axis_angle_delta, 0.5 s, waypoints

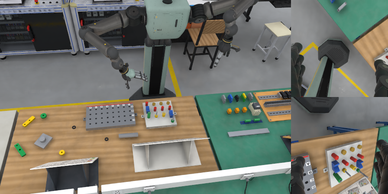R 420 -246 191, -4 53 -84, -4 84 54, 126, tips 0 -75 145, 23 74 147, 0 74 147, -23 74 147. L 405 328 354, 0 0 -100, 72 -69 0, 126, tips 0 76 145, 23 -74 147, 0 -74 147, -23 -74 147. Base. Camera 1535 -375 1379, -63 11 -77, 13 99 4

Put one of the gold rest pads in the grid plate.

right position: 5.3 16.9 -2.1; rotation: -0.64 -0.18 0.75 30.8
left position: 0.0 0.1 0.0; rotation: -0.94 -0.33 -0.10 0.1
base: 0.0 0.0 0.0
